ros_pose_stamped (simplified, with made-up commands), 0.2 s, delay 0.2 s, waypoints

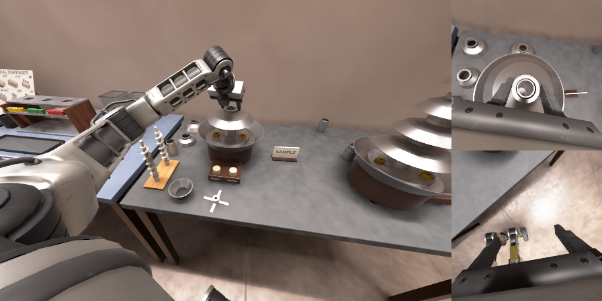R 387 -309 253, 0 0 -100, 0 -100 0, 110. L 608 324 244, 62 15 -77, 23 -97 -1, 55. Base. Head 31 38. Camera 114 45 466, 67 41 -61, 52 -85 0
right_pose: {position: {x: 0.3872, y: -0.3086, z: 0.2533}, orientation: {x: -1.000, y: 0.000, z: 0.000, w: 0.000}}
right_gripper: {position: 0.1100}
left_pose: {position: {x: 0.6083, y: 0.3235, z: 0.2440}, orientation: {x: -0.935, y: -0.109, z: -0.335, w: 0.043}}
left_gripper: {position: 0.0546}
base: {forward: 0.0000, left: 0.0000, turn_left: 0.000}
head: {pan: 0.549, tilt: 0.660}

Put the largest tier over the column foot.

right_pose: {position: {x: 0.3870, y: -0.3087, z: 0.2533}, orientation: {x: -1.000, y: 0.000, z: 0.000, w: 0.001}}
left_pose: {position: {x: 0.6081, y: 0.3232, z: 0.2271}, orientation: {x: -0.935, y: -0.110, z: -0.334, w: 0.040}}
left_gripper: {position: 0.0446}
base: {forward: -0.0001, left: 0.0000, turn_left: 0.000}
